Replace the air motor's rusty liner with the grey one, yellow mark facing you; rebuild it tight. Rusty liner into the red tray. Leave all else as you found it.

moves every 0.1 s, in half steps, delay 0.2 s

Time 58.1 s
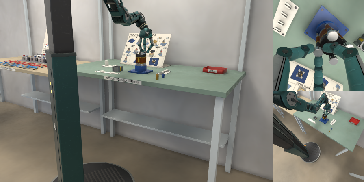C515 R517538672500600500415500552021t500481651i516509652m483510652e476478620

R499502498500510500500t500503501i497499500m503499501
R499502498500494500500t500502499i496498498m503499498
R499502498500480500500t500504497i492495495m507496495
R500502500501450502500t500507496i489494494m510494494
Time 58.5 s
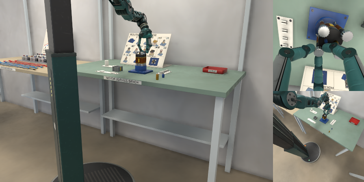C515 R517538672501600500437500578019t500483653i516509653m484509653e480468626

R500500500500420500500
R500500500500398500500t500508497i489494494m510494495
R499500498500384500500t500509496i487493493m511493494
R499500498500378500500t500510495i486492492m513493493
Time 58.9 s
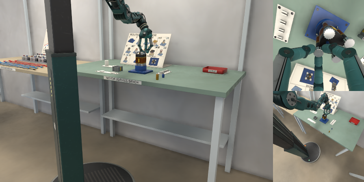C515 R517539672500600500416500554016t500483651i514508652m486508651e477477621

R499500498502378499500
R499500498502378499500
R499500498502380499500t500509496i487493493m512493494
R499500498502416499500t500504498i494497497m505497497
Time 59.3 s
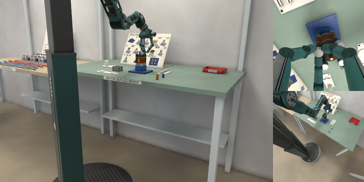C515 R517539672499600500403499475016t500484651i514508651m486508651e473490608

R500500500502468499500t500499500i501500500m499500500
R499500498501532502500
R499500498499586503500t500498500i501501500m499501500
R500500500499614503500i501501500
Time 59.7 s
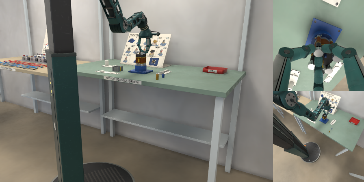C515 R517539672501600500433501426018t500483651i515508652m485509651e474494602

R501496502500622500500
R501496502499624498500
R501496502499624498500
R501498502497612499500
